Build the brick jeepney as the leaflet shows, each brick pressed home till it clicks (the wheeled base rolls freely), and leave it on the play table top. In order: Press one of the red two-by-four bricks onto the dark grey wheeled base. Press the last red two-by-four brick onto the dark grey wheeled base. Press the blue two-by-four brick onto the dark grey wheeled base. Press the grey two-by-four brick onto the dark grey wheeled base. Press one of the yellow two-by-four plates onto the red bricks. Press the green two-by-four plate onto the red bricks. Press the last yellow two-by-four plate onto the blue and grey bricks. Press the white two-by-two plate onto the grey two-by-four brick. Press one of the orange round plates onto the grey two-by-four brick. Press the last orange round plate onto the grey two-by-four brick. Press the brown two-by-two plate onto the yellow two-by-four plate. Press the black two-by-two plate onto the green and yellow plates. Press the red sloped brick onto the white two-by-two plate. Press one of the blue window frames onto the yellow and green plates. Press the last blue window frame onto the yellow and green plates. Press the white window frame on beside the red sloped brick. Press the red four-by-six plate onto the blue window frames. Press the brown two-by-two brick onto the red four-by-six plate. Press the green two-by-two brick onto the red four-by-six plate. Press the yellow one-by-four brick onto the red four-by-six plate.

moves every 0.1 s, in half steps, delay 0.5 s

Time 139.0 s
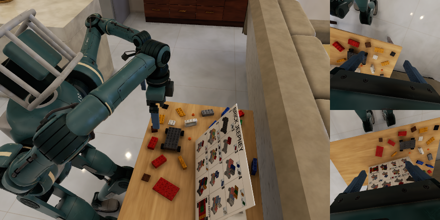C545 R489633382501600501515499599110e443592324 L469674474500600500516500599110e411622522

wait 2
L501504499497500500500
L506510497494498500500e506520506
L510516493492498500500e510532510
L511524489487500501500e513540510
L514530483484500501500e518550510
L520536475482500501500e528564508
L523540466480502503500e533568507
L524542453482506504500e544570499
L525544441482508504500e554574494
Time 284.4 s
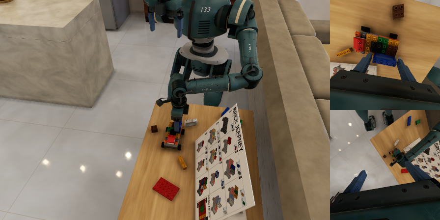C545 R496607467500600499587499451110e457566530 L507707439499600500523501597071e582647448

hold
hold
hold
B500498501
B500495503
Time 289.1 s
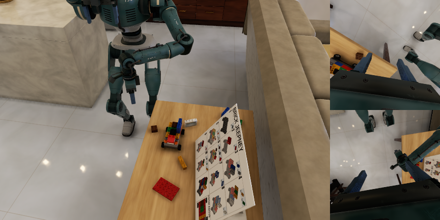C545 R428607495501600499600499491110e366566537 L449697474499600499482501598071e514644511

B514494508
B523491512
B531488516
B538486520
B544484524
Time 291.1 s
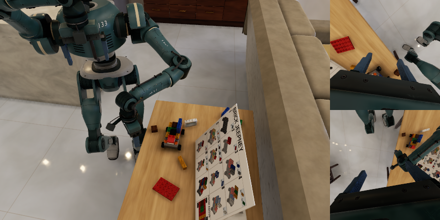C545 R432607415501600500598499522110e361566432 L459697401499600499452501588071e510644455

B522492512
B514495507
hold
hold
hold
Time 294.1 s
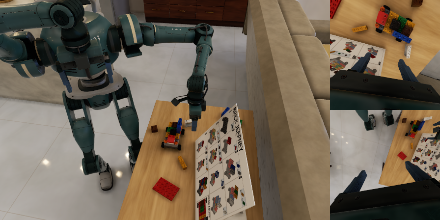C545 R440607387501600500595499533110e367566401 L526697431499600499513501599078e536626506

L574528568500528500500
L572534566499524499500
L571538562499520499500
L565544556501514499500
L555548549501512499500
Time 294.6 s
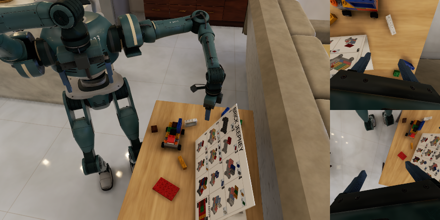C545 R440607387501600500595499533110e367566401 L547702450499600499545501590078e532618518

L537542534500508500500
L521532518500504500500
L508518508
hold
L500500500
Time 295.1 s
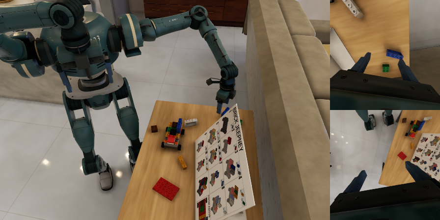C545 R440607387501600500595499533110e367566401 L566713467500600499560501580078e532617519

hold
hold
hold
L500518500
L500534500500500500494
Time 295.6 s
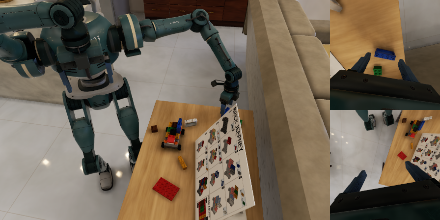C545 R440607387501600500595499533110e367566401 L571718471500600499562501578078e533619518

L500538500
L500532500
L500520500
L500508500
hold
hold
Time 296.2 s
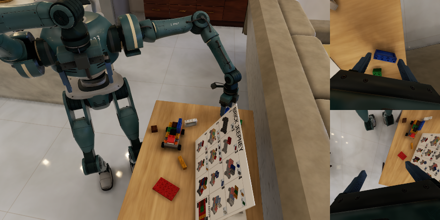C545 R440607387501600500595499533110e367566401 L570724471500600499562501578072e534621515

L500500500500500500460
L500500500500500500460
L500500500500500500460
L500500500500500500490
L500500500500500500490
L500500500500500500490
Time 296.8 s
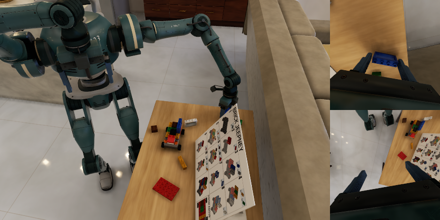C545 R440607387501600500595499533110e367566401 L571727471500600499562501578072e534623514

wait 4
L494482497
L483462494
L462444484500496500500
L442434476500494500500e487476538
L429434472500492500500e484478535
L422440470500488500500
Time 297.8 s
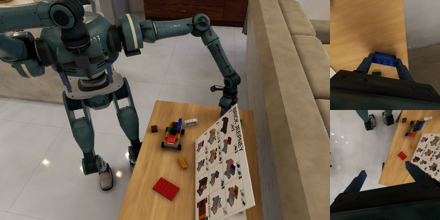C545 R440607387501600500595499533110e367566401 L570726471500600499562501578063e534622515

L418446469501486501500
L414450465500484503500
L412454466500482503500
L411460465500482500500
L409466463500482500500
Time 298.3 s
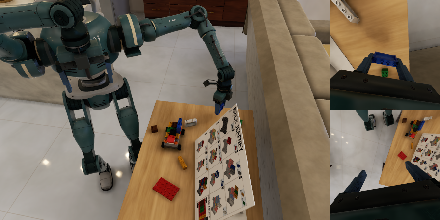C545 R440607387501600500595499533110e367566401 L556710465501600499558501581063e530615524

L407472463500482503500
L405480462500482503500
L402490462499482501500
L405508462500484500500
L409526463500486500500
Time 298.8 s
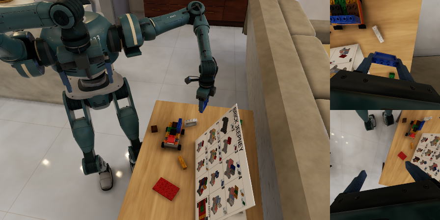C545 R440607387501600500595499533110e367566401 L532697455500600499545500589063e530614524

L425548470500488500500
L442560479499490501500
L466554486499494501500
L484540493500496500500
L494520497
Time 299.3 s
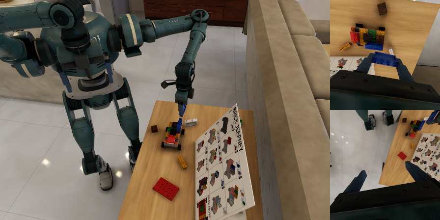C545 R440607387501600500595499533110e367566401 L506695445500600500530501595063e535623510

hold
L500500500
hold
hold
hold
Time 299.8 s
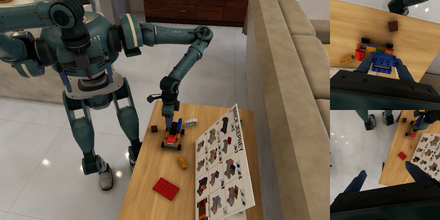C545 R440607387501600500595499533110e367566401 L495708441499600500524501597063e536632501

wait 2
L500508500
L499514499
L499514499
L501508499
L503506500
L501508501
L501512501
L501518501
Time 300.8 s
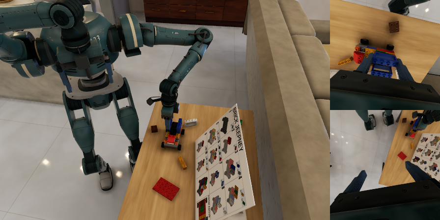C545 R440607387501600500595499533110e367566401 L495710441499600499524501597063e536633500

L503524503
L503524506
L503526506
L503524506
L503514503
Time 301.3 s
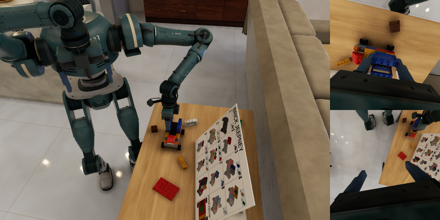C545 R439607387501600500595499533110e367566401 L495712440499600499524501597063e536634500

L501504501
L500502500
hold
hold
hold
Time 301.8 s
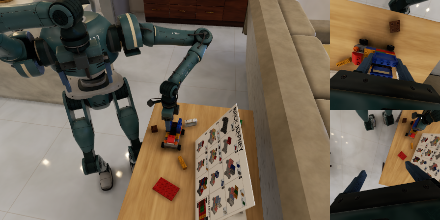C545 R439607387501600500595499533110e367566401 L495712441499600499524501597063e536634500

L501502501501500501510
L501502501501500501508
hold
hold
hold
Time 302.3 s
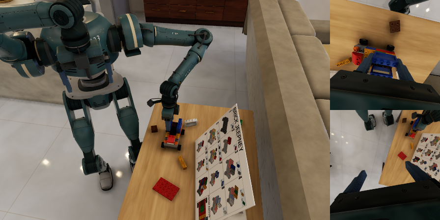C545 R440607387501600500595499533110e367566401 L495712441499600499524501597063e536634500

hold
L499480499
L499462499
L501460501500502500500
L503470503500508500500
L503478503500518500500
L504484507500528500500
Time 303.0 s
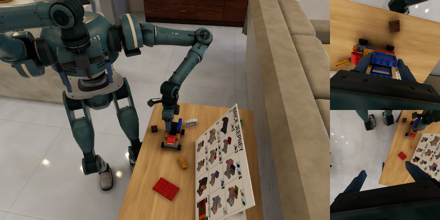C545 R440607387501600500595499533110e367566401 L495712441498600500524501597071e536633500

L507486510500534500500
L510486513500538500500
L511486517500538500500
L513488518500538500500
L514488520500538500500
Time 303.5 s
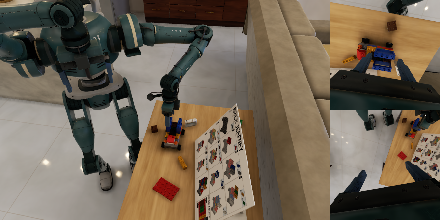C545 R440607387501600500595499533110e367566401 L496703441499600499533501594071e536630503

L517488520500536500500
L518490521500536500500
L520494520500538500500
L521496518500538500500
L524498516501536499500
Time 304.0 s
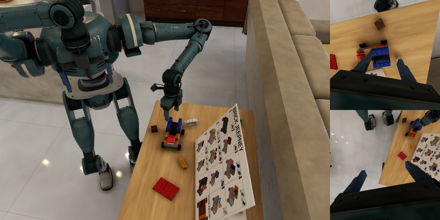C545 R440607387501600500595499533110e367566401 L499699445499600499564501577071e535624510

L527500516501536499500e493488521
L525502514500536500500e492492523
L525504511500532500500
L530512510500524500500
L544532510500514500500
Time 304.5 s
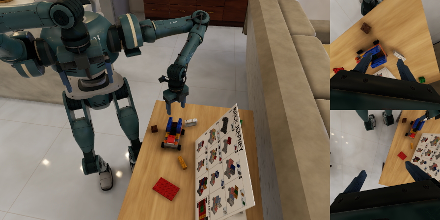C545 R440607387501600500595499533110e367566401 L504697451499600499587502550071e533618517

L557550508
L551568506
L537574500
L523560500
L510540501
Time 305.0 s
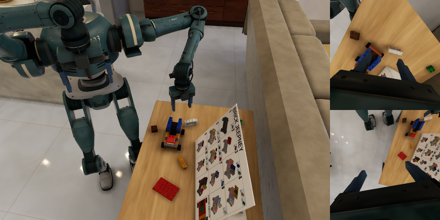C545 R440607387501600500595499533110e367566401 L512699454499600499597501524071e531616521

L501522501
L500506500
hold
hold
hold
